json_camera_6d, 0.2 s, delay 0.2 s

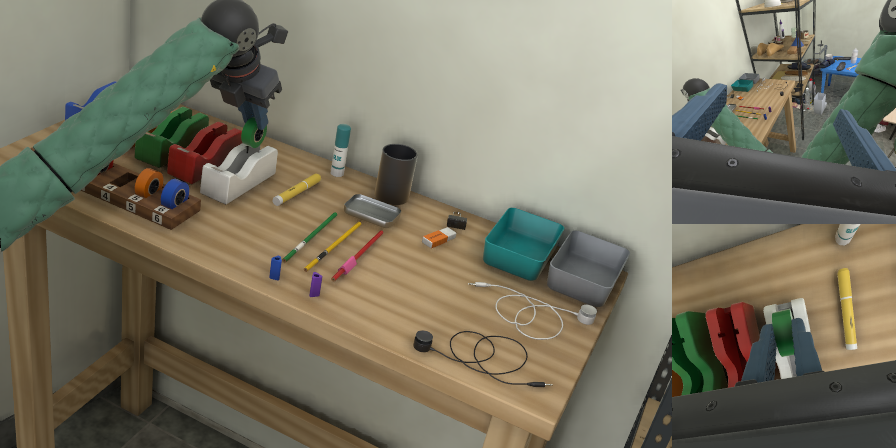R -137 -180 1524, 11 57 82, 85 37 -37, 18. L -566 -349 1000, 95 31 1, -23 74 -63, 110. Camera 777, 13 -84 -52
{"right": {"position": [-0.137, -0.180, 1.524], "rotation": [0.515, -0.736, 0.440, 0.850, 0.371, -0.374], "gripper": 0.018}, "left": {"position": [-0.566, -0.349, 1.000], "rotation": [0.207, -0.594, -0.777, -0.235, 0.741, -0.629], "gripper": 0.110}}

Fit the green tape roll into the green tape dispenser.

{"right": {"position": [-0.167, -0.212, 1.535], "rotation": [0.500, -0.719, 0.482, 0.862, 0.359, -0.358], "gripper": 0.001}, "left": {"position": [-0.566, -0.349, 1.000], "rotation": [0.206, -0.593, -0.778, -0.235, 0.742, -0.628], "gripper": 0.110}}
